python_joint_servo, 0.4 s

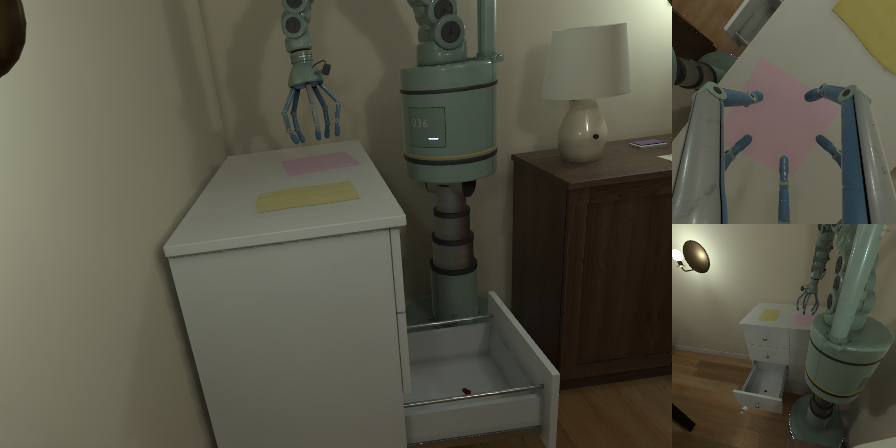R joints 37 12 -7 26 32 15 5, 425 -174 687, 8 16 -98, 54 -84 -9, 105, tips 0 -59 192, 56 -18 192, 34 47 191, -34 47 191, -56 -18 191. Torso joints 283. Camera 1360 754 910, -68 -65 -35, -65 75 -12
arm.servo_j([0.648, 0.216, -0.125, 0.449, 0.557, 0.257, 0.086])
arm.gripper.move(0.105)
arm.move_thumb(0.000, -0.059, 0.192)
arm.move_index(0.056, -0.018, 0.192)
arm.move_middle(0.034, 0.047, 0.191)
arm.move_ring(-0.034, 0.047, 0.191)
arm.move_little(-0.056, -0.018, 0.191)
torso.move(0.283)

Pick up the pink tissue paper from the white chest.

arm.servo_j([0.600, 0.248, -0.225, 0.450, 0.596, 0.210, 0.239])
arm.move_index(0.056, -0.018, 0.191)
arm.move_middle(0.034, 0.048, 0.191)
arm.move_ring(-0.034, 0.048, 0.191)
